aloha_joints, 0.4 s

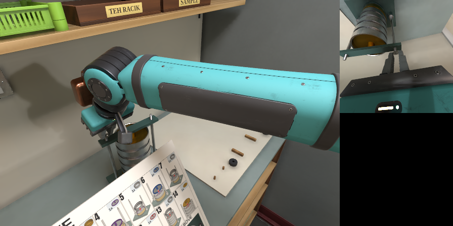R joints -32 2 89 -10 60 20, 697 349 1074, 49 12 -86, -24 97 -1, 14. Base. Camera 252 413 1407, 71 -43 -56, -54 -84 -3
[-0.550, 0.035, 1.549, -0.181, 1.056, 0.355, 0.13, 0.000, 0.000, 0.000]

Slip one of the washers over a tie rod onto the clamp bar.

[-0.547, 0.033, 1.553, -0.179, 1.054, 0.351, 0.00, 0.000, 0.000, 0.000]
